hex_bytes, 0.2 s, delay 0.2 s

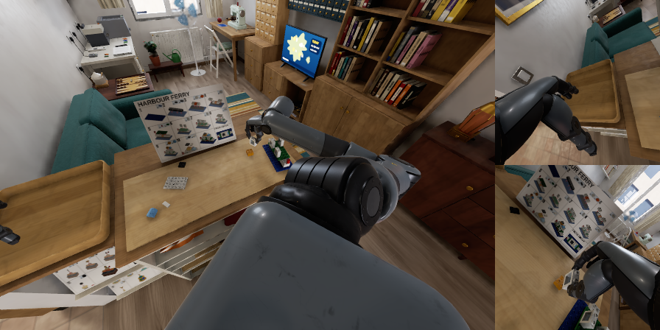R 29 506 571, -3 100 2, -63 -3 78, 15, tips 17 24 123, 25 66 125, 6 45 63, -14 43 56. L -520 345 125, 0 100 0, 85 0 -53, 96, tips 17 13 122, 29 -106 123, 6 -107 125, -18 -107 121. Base. Head -58 51. Camera 657, 0 78 63, 100 0 0

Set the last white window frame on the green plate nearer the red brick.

6006DB7BE7F97F4A02FEE800800800800800800800800800800800800800800800800800800000800800800800800800800800800800800800800800800800800
